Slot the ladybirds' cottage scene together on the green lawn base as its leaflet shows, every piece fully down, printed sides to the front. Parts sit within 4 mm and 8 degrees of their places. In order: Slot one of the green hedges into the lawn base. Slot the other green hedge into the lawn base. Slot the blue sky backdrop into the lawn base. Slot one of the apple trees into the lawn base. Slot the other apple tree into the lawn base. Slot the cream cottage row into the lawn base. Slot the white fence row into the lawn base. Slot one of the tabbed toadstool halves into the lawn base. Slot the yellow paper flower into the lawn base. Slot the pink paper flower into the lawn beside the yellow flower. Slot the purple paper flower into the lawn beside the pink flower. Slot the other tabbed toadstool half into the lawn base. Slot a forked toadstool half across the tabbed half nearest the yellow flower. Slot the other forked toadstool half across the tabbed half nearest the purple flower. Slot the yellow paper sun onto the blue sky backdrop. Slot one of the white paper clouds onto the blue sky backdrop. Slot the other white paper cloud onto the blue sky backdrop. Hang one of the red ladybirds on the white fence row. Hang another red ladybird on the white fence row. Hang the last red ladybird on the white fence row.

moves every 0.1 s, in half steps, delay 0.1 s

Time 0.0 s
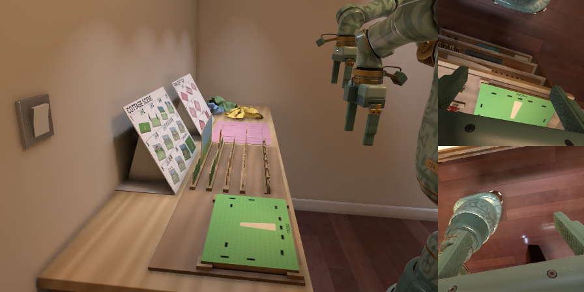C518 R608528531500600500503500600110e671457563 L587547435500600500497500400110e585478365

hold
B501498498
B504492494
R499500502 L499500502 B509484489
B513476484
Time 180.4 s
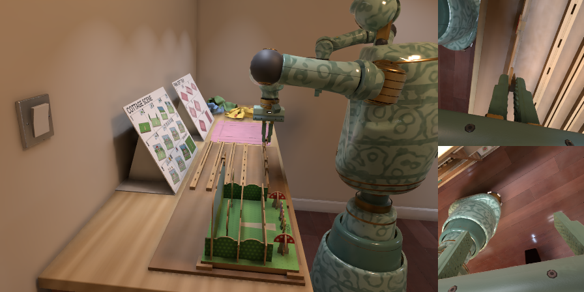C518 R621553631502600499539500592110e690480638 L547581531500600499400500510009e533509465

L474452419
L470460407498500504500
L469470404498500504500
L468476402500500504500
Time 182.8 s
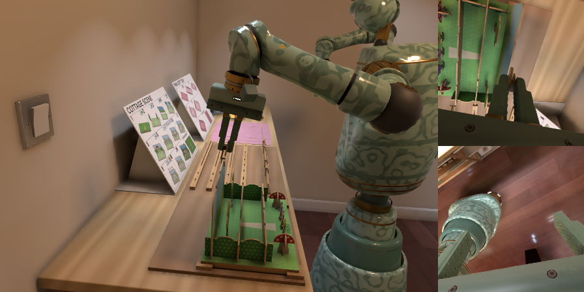C518 R621552631502600500539500592110e690480637 L506550407482598502402482510009e582520394

L486538452e506506501
L492538473e509508499
L498528488e509506499
L501514498499498502500e504506500
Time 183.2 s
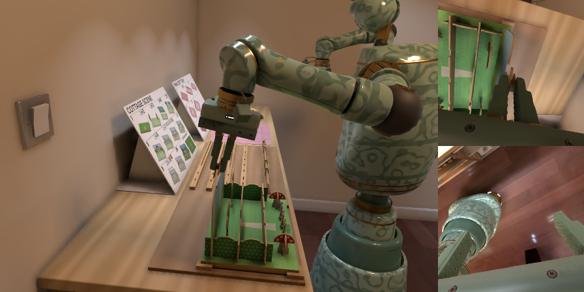C518 R621552631502600499539500592110e690480637 L503557398482598501402482510009e582521393

L500504500
hold
hold
L500514500
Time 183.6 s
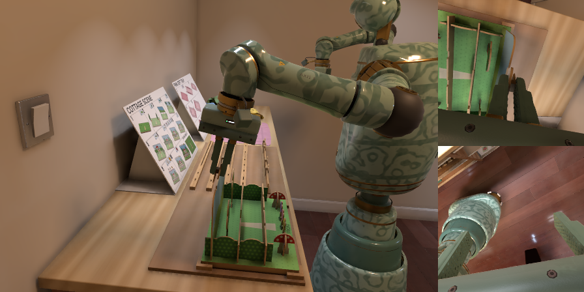C518 R621553631502600499539500592110e690480638 L503559398481598501402481510009e583522393

L500528500499500502500
L502526501
L503520499
L501516498
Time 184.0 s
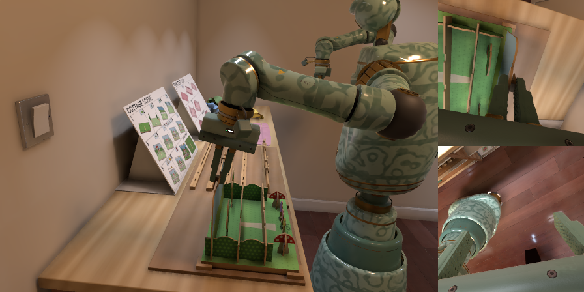C518 R621552631502600499539500592110e690480638 L503564398481598501402481510009e584523393

L500514500499500497500
L499514502498498484500
L497514501497498471500
L497512501496500468500
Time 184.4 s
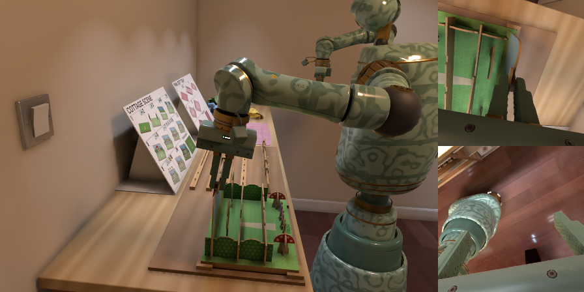C518 R622552631502600500539500592110e690480638 L503567398489599500401489509009e582521394

L499510502498500473500
L500504500497500486500
hold
L503500499500500500500
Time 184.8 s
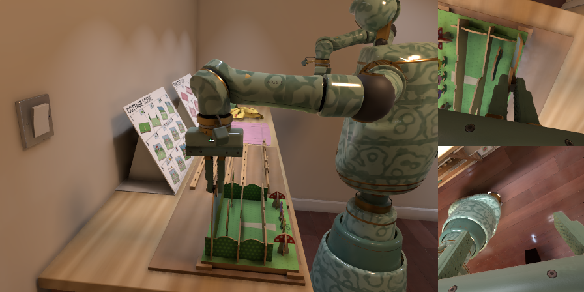C518 R621552631502600500539500592110e690480638 L502569399505600498401505509009e571516399

hold
L500500500
L500500500500500500514
hold
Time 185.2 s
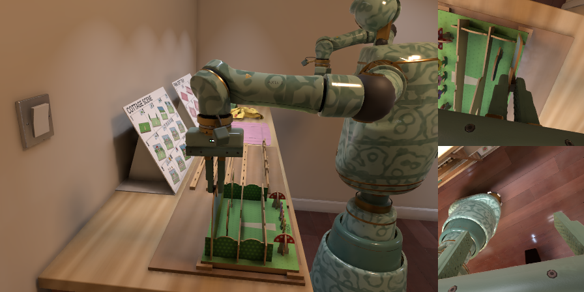C518 R621552631502600500539500592110e690480638 L502569398505600498401505509009e572516398

hold
hold
hold
hold
L500486500
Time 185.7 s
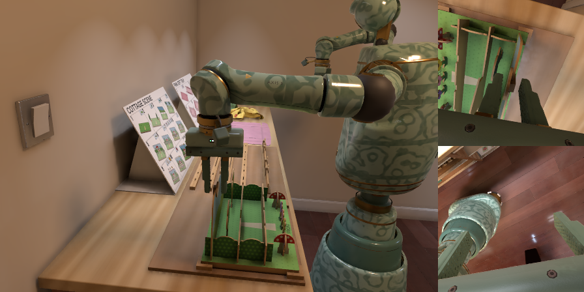C518 R621552631502600499539500592110e690480638 L502569398505600498401505509023e571516398

L502472501
L502456505
L505444513501500498500
L510450537
